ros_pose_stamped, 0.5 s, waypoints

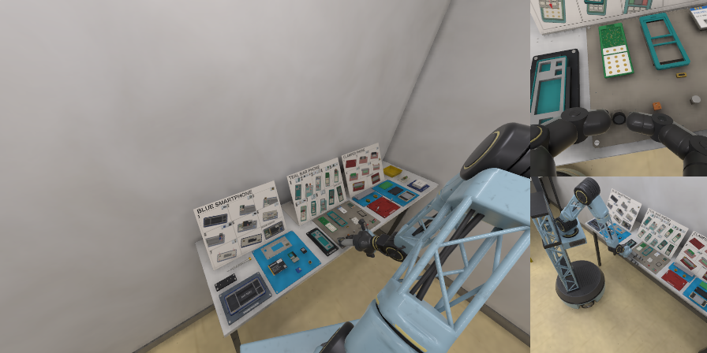R 532 -313 850, 69 22 -69, 19 -97 -12, 15, tips 0 -20 158, 30 124 157, 0 18 160, -30 124 157. Base. Camera 27 189 1635, 82 -13 -56, -16 -99 0
pose: {position: {x: 0.5316, y: -0.3134, z: 0.8503}, orientation: {x: -0.918, y: -0.064, z: -0.380, w: 0.094}}
gripper: {position: 0.0152}
thumb: {thumb_x: 0.0000, thumb_y: -0.0204, thumb_z: 0.1576}
index: {index_x: 0.0303, index_y: 0.1243, index_z: 0.1567}
middle: {middle_x: 0.0000, middle_y: 0.0182, middle_z: 0.1600}
ring: {ring_x: -0.0303, ring_y: 0.1243, ring_z: 0.1567}
base: {forward: 0.0000, left: 0.0000, turn_left: 0.000}

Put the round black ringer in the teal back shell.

pose: {position: {x: 0.5326, y: -0.3127, z: 0.8497}, orientation: {x: -0.930, y: -0.082, z: -0.355, w: 0.046}}
gripper: {position: 0.0150}
thumb: {thumb_x: 0.0000, thumb_y: -0.0201, thumb_z: 0.1575}
index: {index_x: 0.0303, index_y: 0.1244, index_z: 0.1566}
middle: {middle_x: 0.0000, middle_y: 0.0181, middle_z: 0.1601}
ring: {ring_x: -0.0303, ring_y: 0.1244, ring_z: 0.1566}
base: {forward: 0.0002, left: 0.0000, turn_left: 0.000}
